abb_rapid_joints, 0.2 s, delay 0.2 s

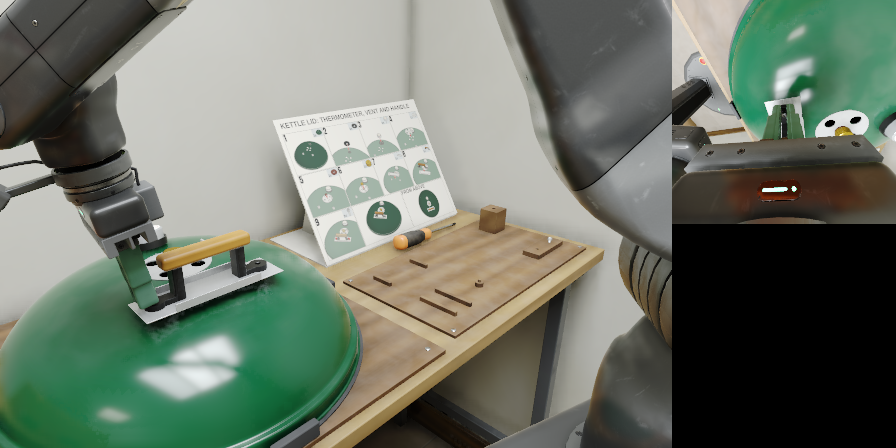R joints -53 42 81 -7 64 136, 434 349 156, 2 -16 -99, 98 18 -1, 8. Torso joints 439. Camera -78 359 410, 84 -40 -36, -44 -90 -2
MoveAbsJ [-53.1,41.6,81.4,-7.2,63.8,136.1], vmax, fine, tool0;
g_MoveTo 7.5;
Set_torso [439.3];

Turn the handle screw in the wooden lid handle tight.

MoveAbsJ [-50.7,43.3,77.5,-2.2,68.3,168.5], vmax, fine, tool0;
g_MoveTo 22.5;
